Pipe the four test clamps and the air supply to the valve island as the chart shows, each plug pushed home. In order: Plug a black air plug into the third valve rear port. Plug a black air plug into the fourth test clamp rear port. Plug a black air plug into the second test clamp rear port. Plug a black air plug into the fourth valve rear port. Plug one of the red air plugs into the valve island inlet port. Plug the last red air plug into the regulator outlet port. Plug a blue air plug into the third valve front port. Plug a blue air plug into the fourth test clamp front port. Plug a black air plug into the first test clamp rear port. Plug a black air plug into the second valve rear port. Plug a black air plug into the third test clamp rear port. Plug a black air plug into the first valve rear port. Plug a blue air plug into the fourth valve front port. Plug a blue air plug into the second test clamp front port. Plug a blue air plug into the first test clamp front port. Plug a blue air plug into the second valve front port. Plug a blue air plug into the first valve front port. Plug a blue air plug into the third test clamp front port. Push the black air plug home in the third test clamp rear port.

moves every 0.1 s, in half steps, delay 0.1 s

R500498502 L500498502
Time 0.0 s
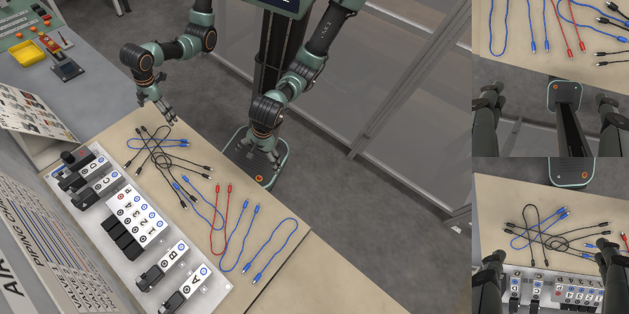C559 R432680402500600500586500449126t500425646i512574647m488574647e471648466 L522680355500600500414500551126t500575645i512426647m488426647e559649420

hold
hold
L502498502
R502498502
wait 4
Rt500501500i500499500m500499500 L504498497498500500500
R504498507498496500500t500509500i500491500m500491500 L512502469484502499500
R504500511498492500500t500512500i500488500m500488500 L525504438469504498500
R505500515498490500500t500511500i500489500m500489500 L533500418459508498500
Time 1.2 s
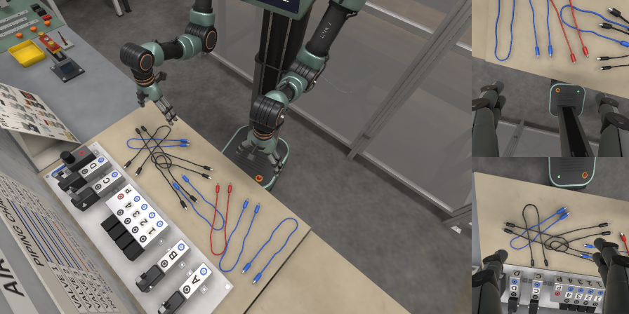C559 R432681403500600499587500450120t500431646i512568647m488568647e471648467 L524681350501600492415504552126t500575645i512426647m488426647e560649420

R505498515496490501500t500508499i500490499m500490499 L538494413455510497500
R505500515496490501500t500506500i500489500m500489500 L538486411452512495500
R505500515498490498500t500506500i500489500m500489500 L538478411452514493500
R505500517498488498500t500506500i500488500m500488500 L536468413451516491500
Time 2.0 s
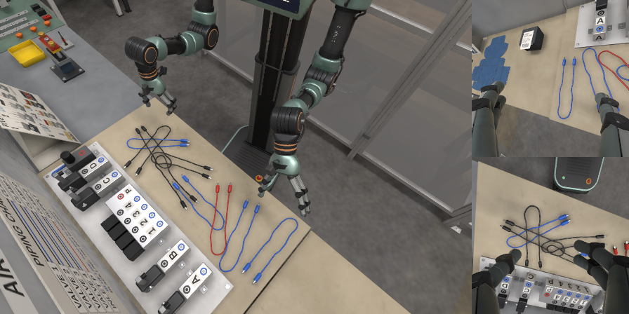C559 R434681408501600495594498465072t500450645i512539641m488539641e472650475 L538671312502573432429549550126t500575645i512426647m488426647e576651417

R506500519498486500500t500509493i500489492m500489492 L521432441449522481500
R506502519498486500500t500509489i500490497m500490497 L515428450451524481500
R504502522498484500500t500512487i500494499m500494499 L510426457451524479500
R505502524498482500500t500511491i500495500m500495500 L504424469451526479500
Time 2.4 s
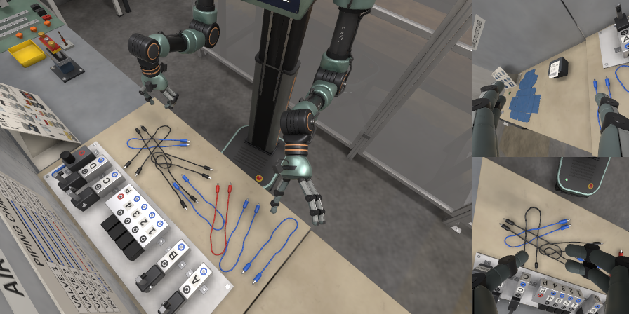C559 R435682412501600494597498475046t500462637i512525631m488525631e473652479 L542656299496545411445574539126t500575645i512426647m488426647e584651416

R507500523498482500500t500509495i500496500m500496500 L498426478455526478500
R507500523498484500500t500506498 L493426487455526478500
R507500523498482500500t500505499 L489424494455526476500
R507502523498482500500t500506500i500499500m500499500 L482432503457528476500
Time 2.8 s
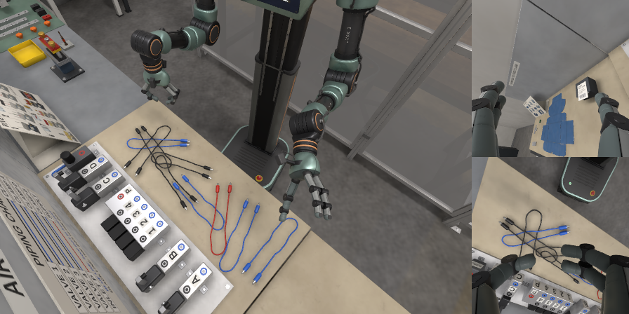C559 R436682417501600492599498487031t500473629i512521631m488521631e473652484 L541640294483515402465591520126t500575645i512426647m488426647e593651415

R505502524498482500500t500505499i500498499m500498499 L478434511457528476500
R505502524498482500500t500502500i500499500m500499500 L473436520457530476500
R507500523498482500500t500502499i500497499m500497499 L471442528459530476500
R507500525500480500500t500506497i500494498m500494498 L468448537458530474500
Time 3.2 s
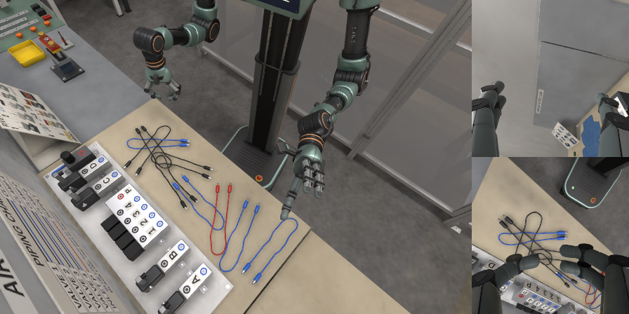C559 R437683421502600491600498501024t500478629i512520630m488520630e473653490 L535626297464490407484599496126t500575645i512426647m488426647e600649414

R507500523500480500500t500501501i500501501m500501501 L465452541460530473500
R505502524500482500500 L465460550460532475500
R505502524500482500500 L464466556460534475500
R507500523500482500500 L465476562462534475500
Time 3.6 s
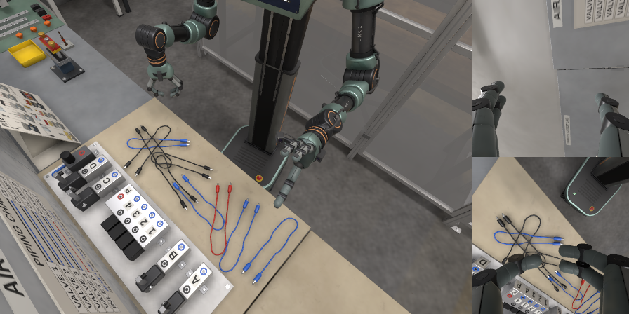C559 R438683426503600492599498515022t500480629i512519631m488519631e472653496 L527616306441474423499595469126t500575645i512426647m488426647e608647413

R507500523500482500500 L466480568462534475500
R506502521500482502500 L469490571462534475500
R506502521500482500500 L472496575462536475500
R506502521500482500500 L475504580464538474500
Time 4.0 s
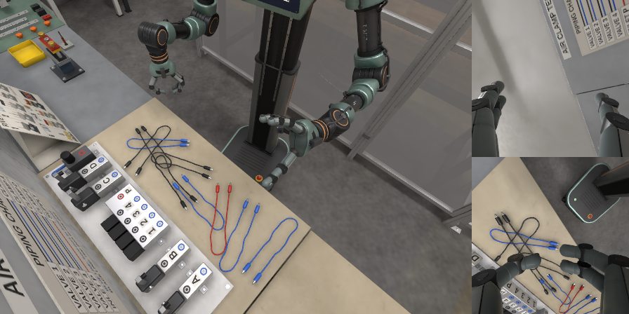C559 R439684430503600492596499528023t500479630i512520631m488520631e471653500 L520613320420470448505583444126t500575645i512426647m488426647e615643412

R504500522500482500500 L480512585464538474500
R504500522500482500500 L486518586466538474500
R504500520500484500500 L493524587468540474500
R503500518500484500500 L499530590468542474500
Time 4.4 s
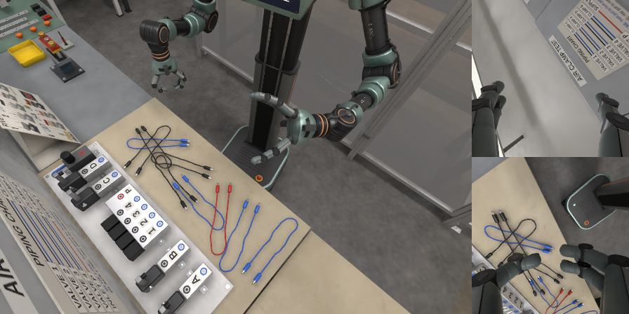C559 R440684434504600493592499540023t500479630i512520631m488520631e470652505 L515617338405477478501566425126t500575645i512426647m488426647e622640411

R505502517500484500500 L508534590469542476500
R505500517500486500500 L515538587471542477500
R503500518502486500500 L522542590473544477500
R503500516502488500500 L531542584475544476500
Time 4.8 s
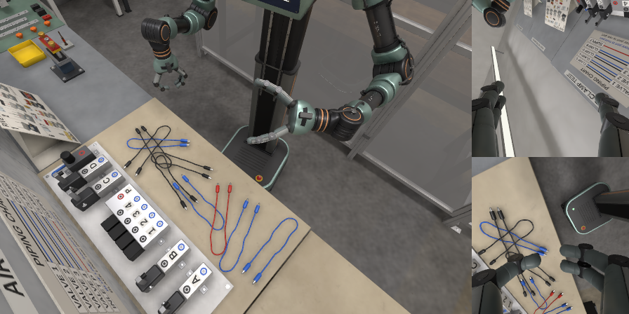C559 R441684437505600493587499550023t500479630i512520631m488520631e470651509 L517625358401494511487549414126t500575645i512426647m488426647e628635410

R503502516500488500500 L539544582475544476500
R505500515500488500500 L546546579479544478500
R503500514500488500500 L553544575481544477500
R503500514502490500500 L558540568482544479500
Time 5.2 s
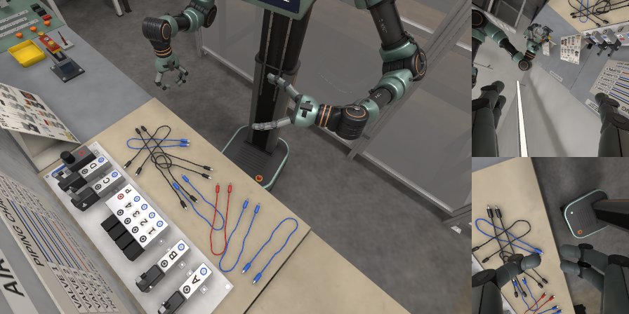C559 R442685440506600495582498557023t500479630i512520631m488520631e469651512 L525635375410514541467538414126t500575645i512426647m488426647e633630408

R503500514502490500500 L563538563484544479500
R505500513500490498500 L564534555488540480500
R502500512500490498500 L557526544491534483500
L534514528494522489500
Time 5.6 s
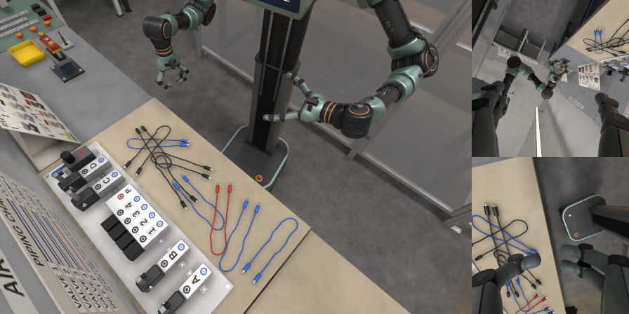C559 R443685442507600496577498563023t500479630i512520631m488520631e468650515 L539644388428531562448536423126t500575645i512426647m488426647e637625407

L513504514
hold
hold
hold
hold
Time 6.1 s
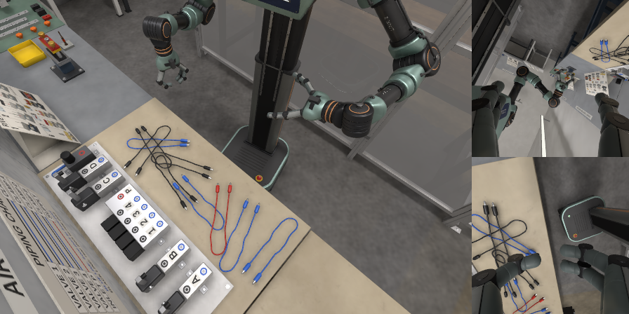C559 R443685443507600496576497565023t500479630i512520631m488520631e467650516 L542645390434535567444536426126t500575645i512426647m488426647e638624406

R503498504 L501498504
R501498506 L499496506
R501498506
hold
hold
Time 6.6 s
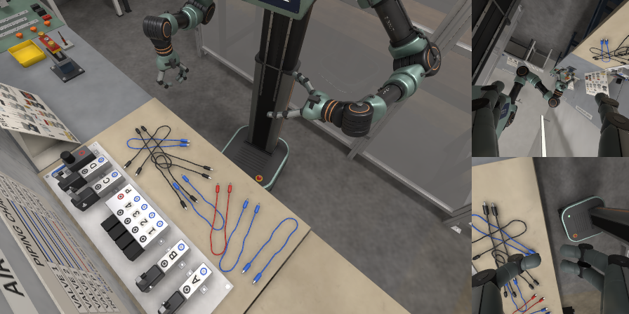C559 R443685443507600496576497565023t500479630i512520631m488520631e467649516 L542645390434534567444536426126t500575645i512426647m488426647e638624406

B500500501
B502500508
B505500521
B509500536
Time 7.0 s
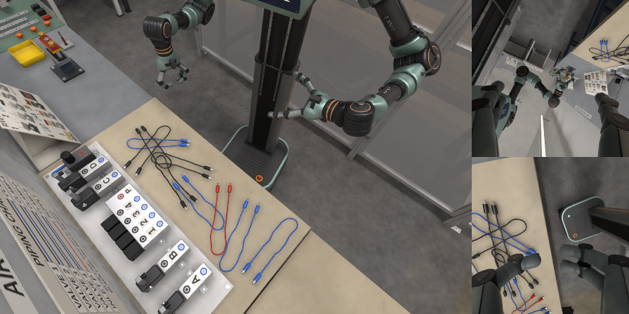C559 R443685442507600496575497566024t500479630i512520631m488520631e467649515 L543645390433535565445536425126t500575645i512426647m488426647e639624407

B512500550
B514500561
B516500569
B517501573
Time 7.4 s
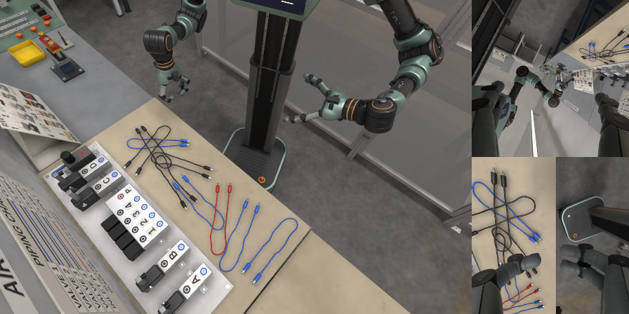C559 R447685423508600497565497576024t500479630i512520631m488520631e460649501 L554645387424535555457536417126t500575645i512426647m488426647e645624417

B518501576
B516501573
B515500566
B513500557
